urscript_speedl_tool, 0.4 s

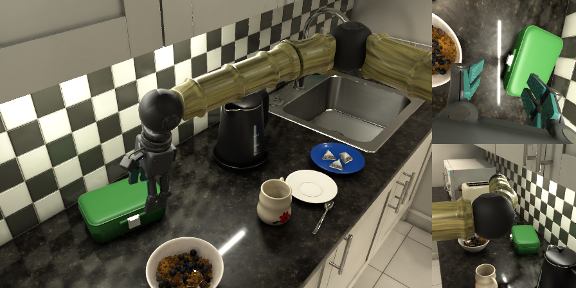R -160 594 676, -23 97 8, -53 -19 83, 80. Camera 751, 0 56 83, 100 0 0

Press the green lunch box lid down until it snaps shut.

speedl(in_tool([-0.078, -0.091, -0.088, -0.32, 0.35, -0.01]), a=5)
rq_move(1)
